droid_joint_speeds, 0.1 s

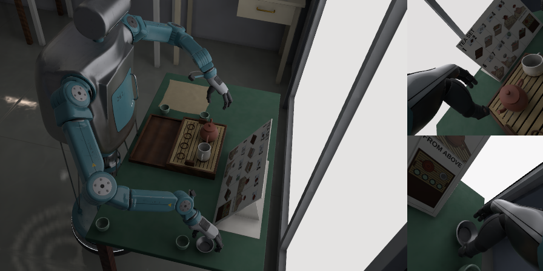R joints 49 47 -66 75 30 -46 59, 564 -364 46, 0 0 -100, 97 -25 0, 80, tips 15 -1 125, 21 94 126, 4 94 125. L joints 50 55 -53 120 43 -71 42, 478 222 219, 0 0 -100, -97 25 0, 62, tips 15 -8 124, 21 -85 125, 4 -85 125. Torso joints 354. Base. Camera 602 -1047 1280, -9 70 -71, 97 21 8

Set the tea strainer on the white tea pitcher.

[-0.07, -0.10, 0.00, -0.19, -0.08, 0.13, 0.01, 0.16, 0.000, 0.000, 0.000, 0.000, 0.000, 0.000, 0.000, 0.000, 0.000, 0.00, 0.00, 0.00, 0.01, 0.00, 0.00, 0.01, 0.36, 0.000, 0.000, 0.000, 0.000, 0.000, 0.000, 0.000, 0.000, 0.000, 0.000, 0.000, 0.000, 0.00]
